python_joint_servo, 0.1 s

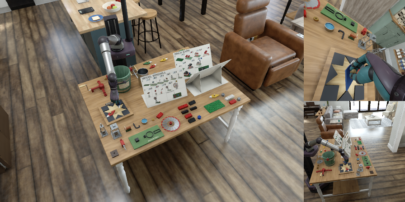R joints 26 62 24 63 -34 34 14, 713 -152 129, -19 -1 -98, 97 -17 -18, 6, tips 15 36 125, 24 57 126, 6 57 125, -10 40 64, -22 39 58. Torso joints 712. Base. Camera 2126 -193 1556, -67 17 -72, 30 95 -5
arm.servo_j([0.461, 1.078, 0.413, 1.106, -0.592, 0.588, 0.246])
arm.gripper.move(0.006)
arm.move_thumb(0.015, 0.036, 0.125)
arm.move_index(0.024, 0.057, 0.126)
arm.move_middle(0.006, 0.057, 0.125)
arm.move_ring(-0.010, 0.040, 0.064)
arm.move_little(-0.022, 0.039, 0.058)
torso.move(0.712)
base.move(0.000, 0.000, 0.000)

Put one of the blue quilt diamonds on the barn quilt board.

arm.servo_j([0.417, 1.256, 0.360, 0.846, -0.579, 0.642, 0.290])
arm.gripper.move(0.000)
arm.move_thumb(0.015, 0.040, 0.124)
arm.move_index(0.023, 0.055, 0.125)
arm.move_middle(0.006, 0.056, 0.125)
arm.move_little(-0.021, 0.039, 0.058)
